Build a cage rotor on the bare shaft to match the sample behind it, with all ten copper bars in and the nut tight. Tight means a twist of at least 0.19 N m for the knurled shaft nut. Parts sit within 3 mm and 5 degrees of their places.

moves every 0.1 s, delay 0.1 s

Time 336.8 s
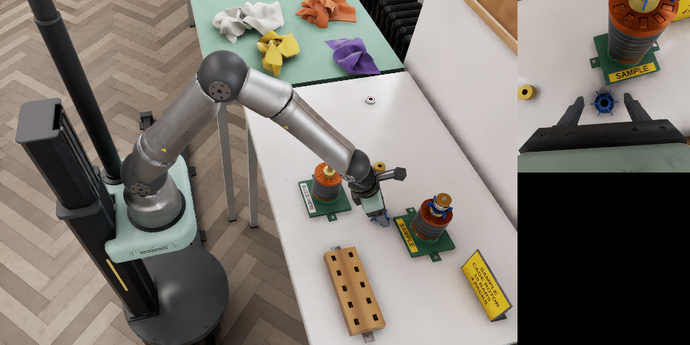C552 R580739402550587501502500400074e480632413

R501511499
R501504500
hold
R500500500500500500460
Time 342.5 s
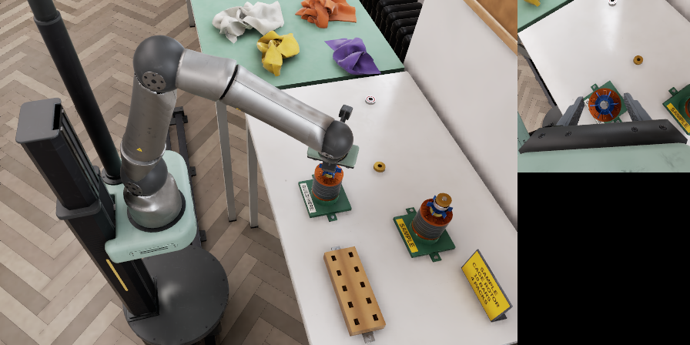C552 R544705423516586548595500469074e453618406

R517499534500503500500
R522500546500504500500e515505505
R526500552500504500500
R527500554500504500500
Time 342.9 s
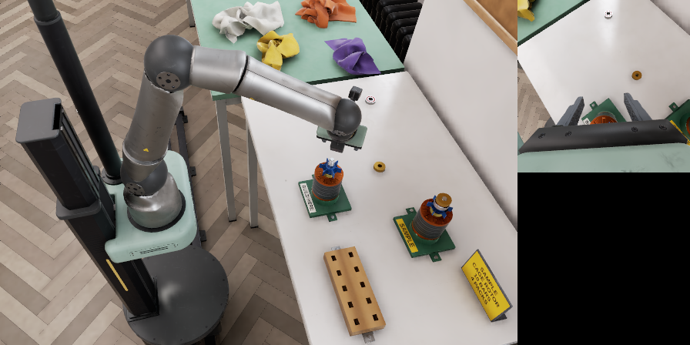C552 R552705438517587547594500465074e457620408

R528500557500505499500
R528500557500505499476
R527499556500505500500
R528500556500505500500
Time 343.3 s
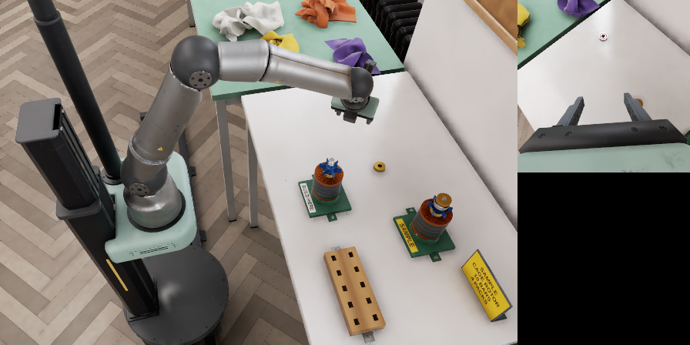C552 R564705463520587545591500458059e468624414

R528501556500505499500
R528502556501504499500
R528511556501504499500
R528522555500505499500
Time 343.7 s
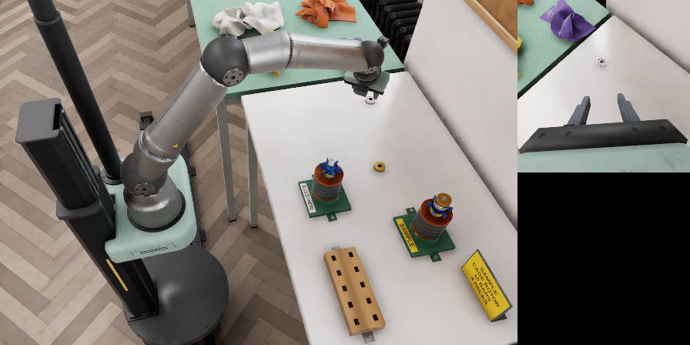C552 R579707490524587544588501452050e483636430

R528534555500505499500
R527543553500505499500
R523547544500504499500
R517545533500503499500
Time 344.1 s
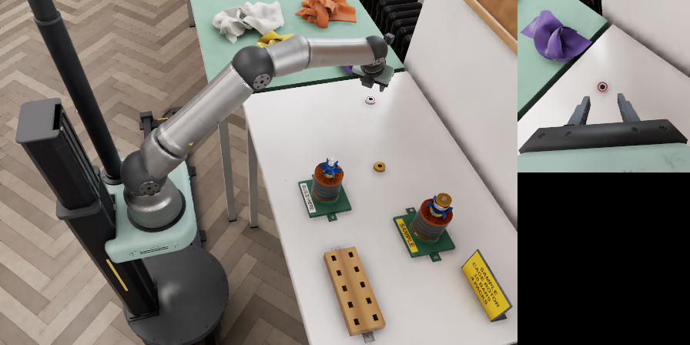C552 R590724513527587542584500446050e496655447

R511537519
R506528509
R502515503
hold
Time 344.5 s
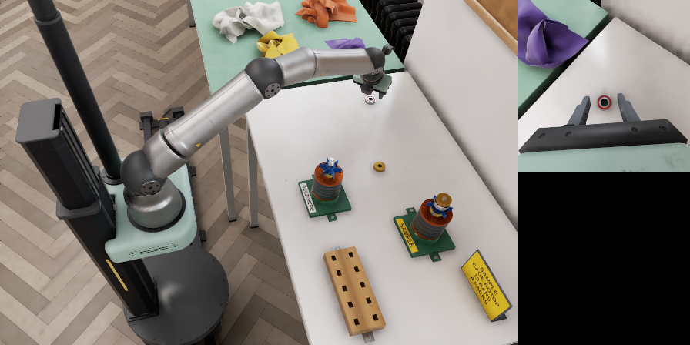C552 R593737519528587541583500445050e500665452

R500501499
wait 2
R500500500
R500501500
R500504500
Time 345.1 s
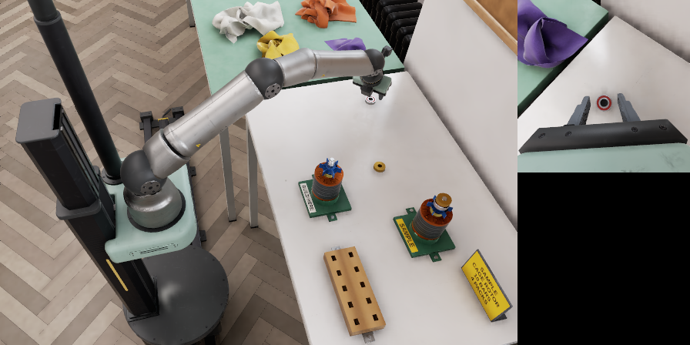C552 R593737519528587541583499445050e500665452

R500508500
R500512500
R500512500
R500508500
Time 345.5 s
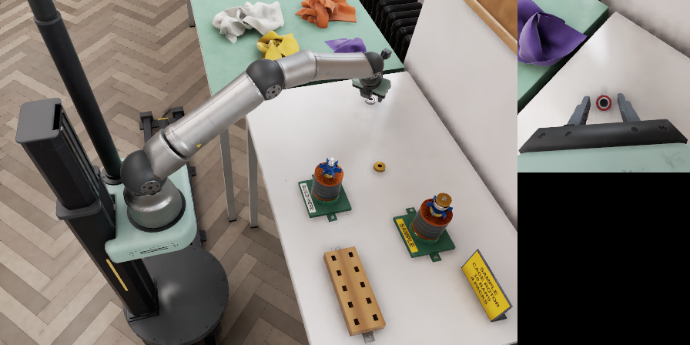C552 R593741519528587541583500445050e500666452

hold
hold
R500500500500500500460
R500500500500500500460
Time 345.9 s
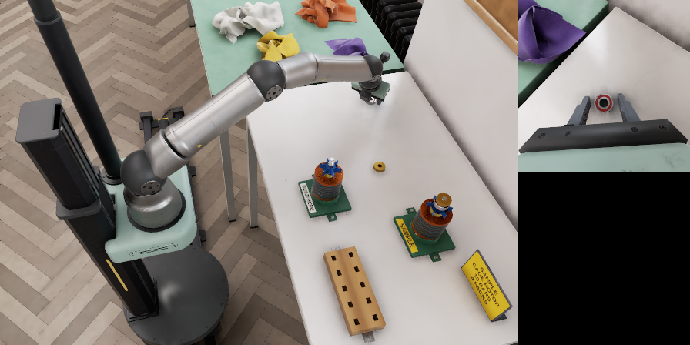C552 R593742519528587541583499445047e500666452

R500500500500500500466
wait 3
R500495499
R499488497500499500500
R495474489500495500500e498484484
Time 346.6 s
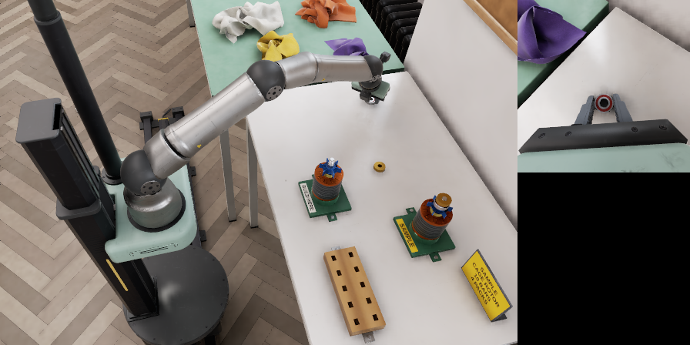C552 R593741519528587541583499445034e500665451

R489462479500488501500e496475473
R482454463500480501500e494467461
R474452452500473501500
R471451444500469501500
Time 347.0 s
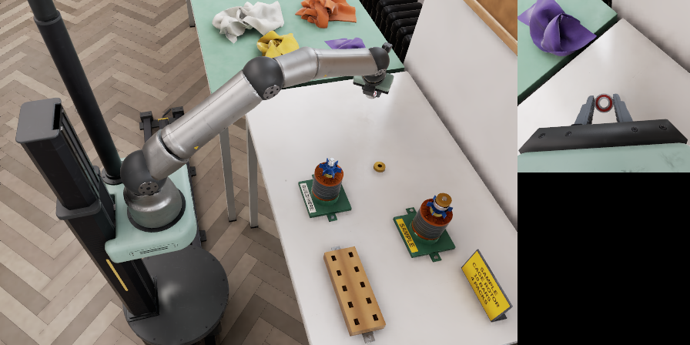C552 R587724507518587546594499465034e497651435

R470451442500468501500
R469452442500468501500
R468453441500467501500
R469462441500467501500
